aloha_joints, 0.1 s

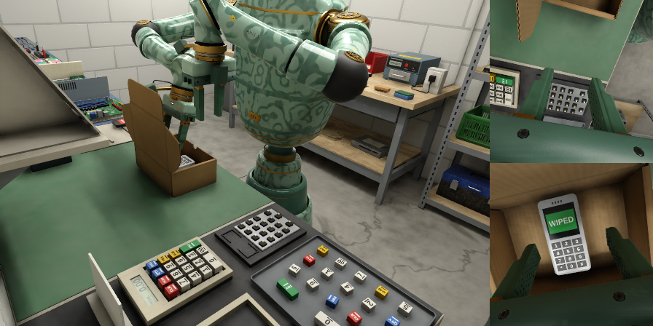R joints 87 17 -97 106 90 -100 123, 458 -15 98, 30 1 -95, 0 -100 -1, 74. L joints 86 38 -66 107 140 -139 30, 462 173 240, 0 -1 -100, -100 0 0, 40. Torso joints 322. Base. Camera 889 765 504, -60 -65 -47, -75 66 5
[1.509, 0.667, -1.153, 1.873, 2.437, -2.419, 0.516, 0.36, 1.518, 0.293, -1.693, 1.848, 1.575, -1.740, 2.152, 0.68, 0.322, 0.000, 0.000, 0.000]

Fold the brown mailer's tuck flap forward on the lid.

[1.510, 0.661, -1.154, 1.867, 2.435, -2.420, 0.515, 0.36, 1.529, 0.482, -1.630, 1.996, 1.582, -1.676, 2.082, 0.32, 0.322, 0.000, 0.000, 0.000]
